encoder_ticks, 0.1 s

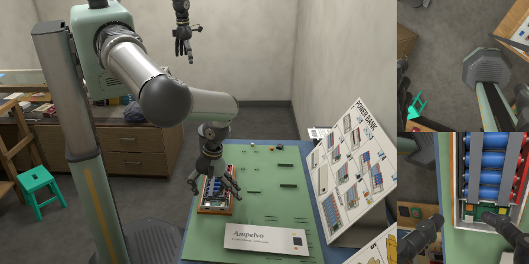R joints 74 88 -106 130 -70 -13 151, 241 -389 62, -16 5 -99, 91 -38 -17, 45, tips 0 -33 145, 23 102 129, 0 30 147, -23 103 129. L joints -28 133 30 129 -61 25 -113, 414 297 302, 0 0 -100, 0 -100 0, 126, tips 0 76 145, 23 -74 147, 0 -74 147, -23 -74 147. Torso joints 796. Base. Camera 0 -1123 735, 26 83 -50, 94 -34 -7
2885,3049,840,3528,1253,1904,3770,45,0,-33,145,23,102,129,0,30,147,-23,103,129,1732,3560,2390,3520,1356,2328,767,126,0,76,145,23,-74,147,0,-74,147,-23,-74,147,796,0,0,2048

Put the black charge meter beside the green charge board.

2955,2946,801,3510,1193,1908,3674,40,0,-31,145,23,101,130,0,27,146,-23,102,130,1731,3560,2390,3519,1356,2328,766,126,0,76,145,23,-74,147,0,-74,147,-23,-74,147,796,0,0,2048
